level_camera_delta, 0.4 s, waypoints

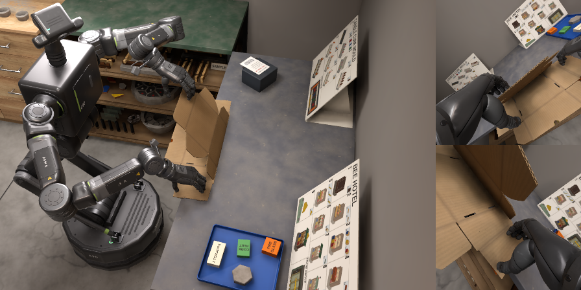R -129 1233 892, 4 100 0, 98 -3 21, 69, tips 14 5 124, 21 87 126, 4 90 125, -12 90 122, -27 91 108. L -163 1043 1172, 14 99 -5, -94 15 30, 69, tips 15 -4 125, 21 -88 125, 4 -89 125, -12 -90 122, -27 -91 108. Base. Camera 1250, -1 75 66, 100 2 0

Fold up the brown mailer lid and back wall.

R498512499500501501499t502501500i500502500m499499500r500500500 L443554514500500501501t500501500i500501501r500500500 B500500500
